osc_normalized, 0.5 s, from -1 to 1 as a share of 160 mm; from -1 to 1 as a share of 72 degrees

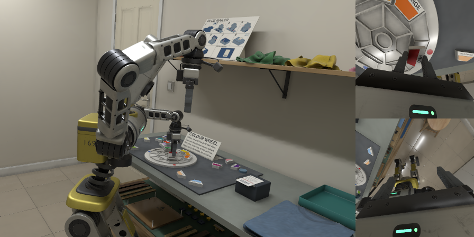R 283 -190 450, 0 0 -100, 0 -100 0, 110. L 239 429 79, 0 0 -100, 22 -98 0, 37. Base. Camera 268 -1121 598, -1 98 -20, 100 3 9

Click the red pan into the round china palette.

[0.000, 0.000, 0.000, 0.000, 0.000, 0.000, -1.00, 0.030, -0.060, -0.082, 0.000, 0.001, -0.016, 0.52, 0.000, 0.000, 0.000]
